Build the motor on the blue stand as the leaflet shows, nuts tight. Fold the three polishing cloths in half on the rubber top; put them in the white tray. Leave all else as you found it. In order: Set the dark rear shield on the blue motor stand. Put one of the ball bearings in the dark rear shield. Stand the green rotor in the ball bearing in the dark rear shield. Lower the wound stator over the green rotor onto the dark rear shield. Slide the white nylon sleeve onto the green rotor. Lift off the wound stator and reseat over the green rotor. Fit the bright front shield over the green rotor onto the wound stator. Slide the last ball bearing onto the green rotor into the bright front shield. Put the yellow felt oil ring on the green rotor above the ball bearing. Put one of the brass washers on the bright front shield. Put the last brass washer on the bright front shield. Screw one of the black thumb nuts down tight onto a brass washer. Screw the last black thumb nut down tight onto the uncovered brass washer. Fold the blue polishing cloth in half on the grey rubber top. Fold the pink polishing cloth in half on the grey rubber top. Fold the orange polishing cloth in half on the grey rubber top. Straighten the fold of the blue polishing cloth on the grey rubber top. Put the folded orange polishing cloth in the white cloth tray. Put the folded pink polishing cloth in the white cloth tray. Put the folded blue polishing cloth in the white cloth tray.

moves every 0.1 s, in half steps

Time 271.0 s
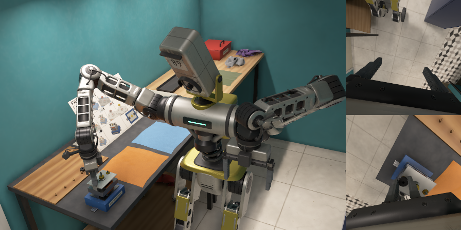C528 R405714511500600500479500598024e402626575 L540663438500600500589500454110e604610473

R500500500500602500500
R500500500500602500500
R500500500500602500500
R500500500500602500500
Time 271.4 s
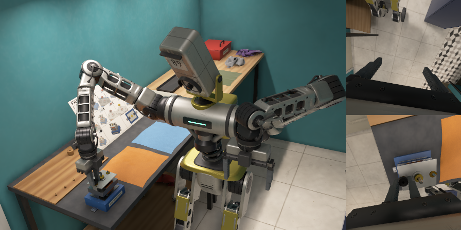C528 R405715511500600500553500585024e405621572 L540663438500600500589500454110e604610473

R500500500500598500500e513478485
R500500500500580500500
R500500500500558500500
R500500500500532500500
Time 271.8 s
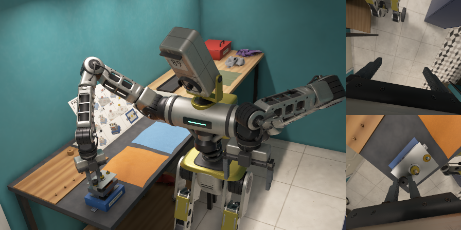C528 R405715511500600500589500546024e408616569 L540663438500600500589500454110e604610473

hold
hold
R500500500500500500510
R500500500500500500506
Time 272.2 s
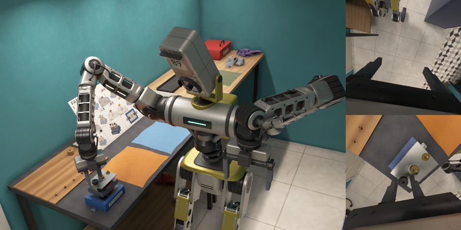C528 R406715511500600500590500544034e408616569 L540663438500600500589500454110e604610473

R500500500500496500500
R500500500500478500500
R500500500500456500500
R500500500500428500500
